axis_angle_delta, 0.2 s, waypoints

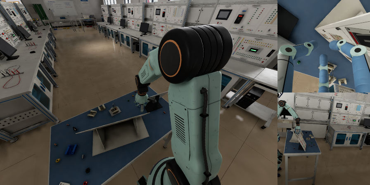R 395 -98 190, 1 0 -100, 2 100 0, 25, tips 0 -21 147, 18 11 146, -18 10 146. Base. Camera 40 164 748, 61 -41 -68, -56 -83 0

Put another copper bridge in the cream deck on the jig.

position: -3.0 -5.7 -0.3; rotation: -0.58 0.81 -0.02 0.6; gripper: 2.5; thumb: 0.0 0.0 0.0; index: 0.0 0.0 0.0; middle: 0.1 0.0 0.0
base: 0.0 0.0 0.0
